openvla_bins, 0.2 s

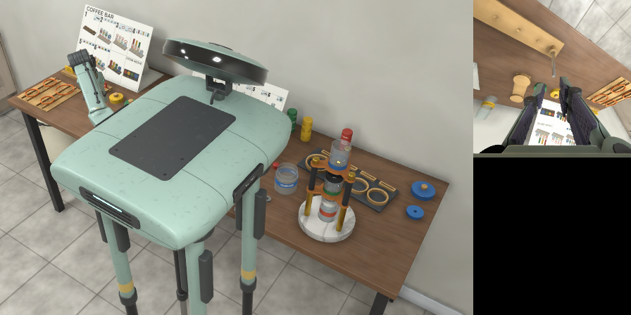R -529 -232 1872, 1 40 92, -100 -5 4, 26. Base. Camera 1253, 2 -75 -66

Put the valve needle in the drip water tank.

127 136 137 128 128 128 56 128 128 128
